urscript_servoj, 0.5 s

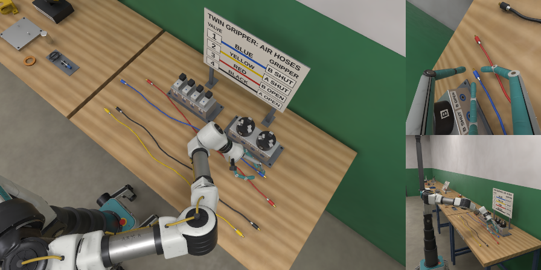R joints 89 41 -122 89 49 -87 -47, 677 -456 936, 23 -70 -67, -21 64 -74, 44, tips 0 -29 200, 24 14 200, -25 14 200. Torso joints 428. Camera 319 -464 1998, 29 25 -92, 67 -74 1
servoj([1.5538, 0.7167, -2.1250, 1.5534, 0.8584, -1.5207, -0.8170])
rq_move(191)
set_thumb([0.000, -0.029, 0.200])
set_index([0.024, 0.014, 0.200])
set_middle([-0.025, 0.014, 0.200])
set_torso([0.428])

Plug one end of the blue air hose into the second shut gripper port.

servoj([1.5364, 0.7085, -2.1288, 1.5397, 0.8434, -1.5145, -0.8030])
set_index([0.024, 0.015, 0.200])
set_middle([-0.024, 0.015, 0.200])
